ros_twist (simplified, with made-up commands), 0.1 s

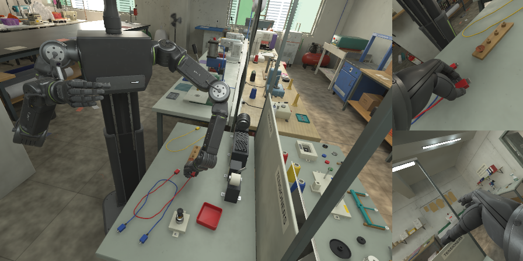R 466 -79 593, 21 98 2, 92 -20 33, 81, tips 13 -10 103, 18 89 104, 3 90 105, -11 90 102, -24 88 86. L 344 270 48, -5 20 -98, 84 53 7, 14, tips 13 -26 104, 17 -53 106, 3 -53 105, -11 -47 102, -23 -48 92. Base. Camera 1001 -85 798, -74 39 -54, 42 90 8

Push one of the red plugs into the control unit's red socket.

right_twist: {linear: {x: -0.004, y: 0.003, z: 0.001}, angular: {x: 0.00, y: 0.00, z: 0.00}}
right_gripper: {position: 0.081}
right_thumb: {thumb_x: 0.000, thumb_y: 0.000, thumb_z: 0.000}
right_index: {index_x: 0.000, index_y: 0.000, index_z: 0.000}
right_middle: {middle_x: 0.000, middle_y: 0.000, middle_z: 0.000}
right_ring: {ring_x: 0.000, ring_y: 0.000, ring_z: 0.000}
right_little: {little_x: 0.000, little_y: 0.000, little_z: 0.000}
left_twist: {linear: {x: -0.126, y: 0.129, z: 0.078}, angular: {x: 0.35, y: -0.34, z: -0.74}}
left_gripper: {position: 0.000}
left_thumb: {thumb_x: 0.010, thumb_y: -0.020, thumb_z: -0.020}
left_index: {index_x: 0.002, index_y: 0.018, index_z: -0.009}
left_middle: {middle_x: 0.000, middle_y: 0.000, middle_z: 0.000}
left_ring: {ring_x: 0.006, ring_y: 0.009, ring_z: 0.001}
left_little: {little_x: 0.000, little_y: 0.009, little_z: 0.000}
cmd_vel: {linear: {x: 0.000, y: 0.000}, angular: {z: 0.00}}
